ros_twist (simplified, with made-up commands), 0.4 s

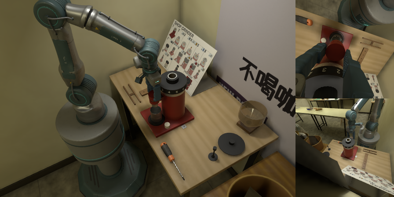R 348 -124 219, -2 13 -99, -14 98 14, 51. Base. Camera 157 -874 980, 15 67 -73, 94 -32 -10

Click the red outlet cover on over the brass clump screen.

twist: {linear: {x: 0.000, y: -0.001, z: 0.000}, angular: {x: 0.00, y: 0.00, z: 0.00}}
gripper: {position: 0.066}
cmd_vel: {linear: {x: 0.000, y: 0.000}, angular: {z: 0.000}}
